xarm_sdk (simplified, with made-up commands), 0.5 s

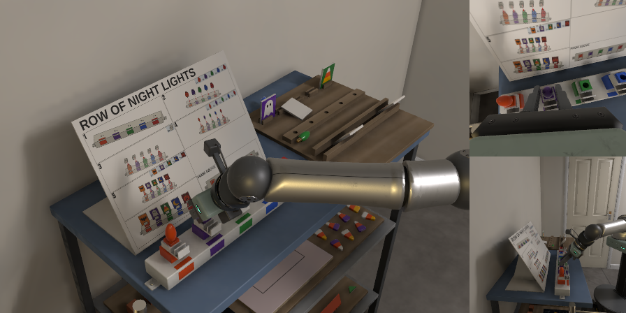R 799 272 962, 53 -36 -77, -56 -83 0, 31. Base. Camera 493 1015 1703, 24 -76 -61, -95 -30 0
arm.set_servo_cartesian([798.6, 271.6, 961.7, -180.0, -39.9, -33.9])
arm.set_gripper_position(236)
base.move(0.0, 0.0, 0.0)

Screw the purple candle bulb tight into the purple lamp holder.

arm.set_servo_cartesian([799.0, 271.2, 961.9, -180.2, -39.6, -6.1])
base.move(0.1, 0.0, 0.0)
